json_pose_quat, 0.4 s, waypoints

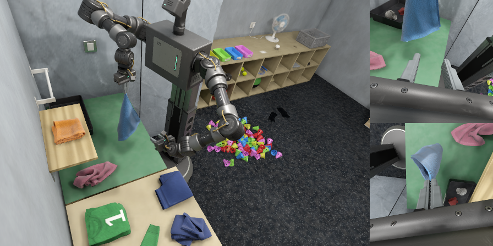R 400 -38 1245, 0 0 -100, 100 0 0, 1. L 381 199 1038, -19 -89 -42, -98 21 0, 43. Base. Camera 1062 803 2058, -61 -39 -69, -64 75 15
{"right": {"position": [0.400, -0.038, 1.245], "rotation": [0.001, 0.708, 0.706, 0.001], "gripper": 0.001}, "left": {"position": [0.381, 0.199, 1.038], "rotation": [0.418, 0.529, -0.656, 0.339], "gripper": 0.043}, "base": [0.000, 0.000, 0.000]}

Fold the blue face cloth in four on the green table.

{"right": {"gripper": 0.000}}
